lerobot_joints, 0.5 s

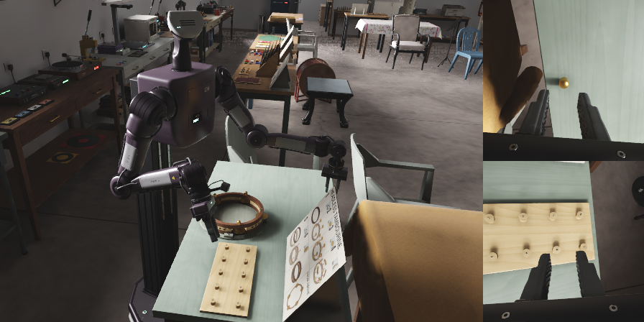R joints -19 11 0 136 53 -89 110, 398 -324 196, 46 -14 -88, 32 -90 30, 28. L joints 33 10 15 57 -9 -91 -90, 594 379 64, -1 -1 -100, -99 -17 1, 32. Torso joints 827. Base. Camera 919 -1184 973, -40 80 -45, 88 47 3
{"right_j1.pos": -19.3, "right_j2.pos": 10.8, "right_j3.pos": -0.4, "right_j4.pos": 136.1, "right_j5.pos": 53.1, "right_j6.pos": -89.1, "right_j7.pos": 110.1, "right_grip.pos": 25, "left_j1.pos": 33.0, "left_j2.pos": 9.6, "left_j3.pos": 15.2, "left_j4.pos": 56.6, "left_j5.pos": -8.6, "left_j6.pos": -91.2, "left_j7.pos": -89.8, "left_grip.pos": 29, "t1.pos": 826.6, "forward.pos": 0.0, "left.pos": 0.0, "turn_left.pos": 0.0}

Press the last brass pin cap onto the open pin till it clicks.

{"right_j1.pos": -19.2, "right_j2.pos": 10.8, "right_j3.pos": -0.5, "right_j4.pos": 136.1, "right_j5.pos": 53.1, "right_j6.pos": -89.2, "right_j7.pos": 110.2, "right_grip.pos": 25, "left_j1.pos": 32.5, "left_j2.pos": 9.7, "left_j3.pos": 14.8, "left_j4.pos": 56.6, "left_j5.pos": -8.4, "left_j6.pos": -90.3, "left_j7.pos": -89.5, "left_grip.pos": 29, "t1.pos": 826.6, "forward.pos": -0.3, "left.pos": 0.2, "turn_left.pos": 0.0}
